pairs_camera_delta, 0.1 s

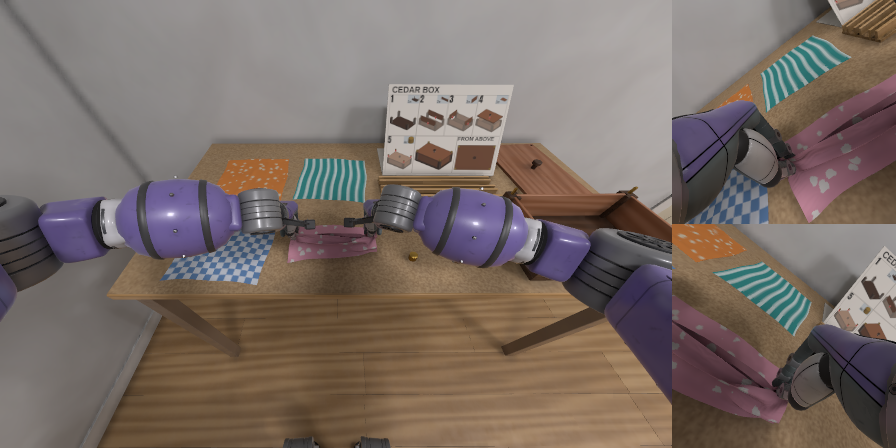R 89 22 601, 0 65 76, -1 -76 65, 0, tips 12 44 122, 21 50 125, 5 54 127, -13 47 121. L -114 26 597, 0 65 76, 1 76 -65, 0, tips 16 -39 123, 22 -52 126, 5 -49 125, -12 -47 122. Base. Head 0 49. Camera 524, 0 -66 -75

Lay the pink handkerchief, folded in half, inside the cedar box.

R: position x=+0 y=+5 z=+13 rotation rx=+0.1 ry=+0.0 rz=+0.0 grip=+1 thumb thumb_x=+6 thumb_y=+24 thumb_z=-12 index index_x=-2 index_y=-18 index_z=-9 middle middle_x=+0 middle_y=-12 middle_z=-6 ring ring_x=+0 ring_y=+0 ring_z=+0 | L: position x=+0 y=+6 z=+12 thumb thumb_x=+3 thumb_y=-27 thumb_z=-13 index index_x=-3 index_y=+21 index_z=-10 middle middle_x=-1 middle_y=+8 middle_z=-5 ring ring_x=+0 ring_y=+0 ring_z=+0 | base forward=+0 left=+0 turn_left=+0.0 | head pan=+0.1 tilt=+0.0
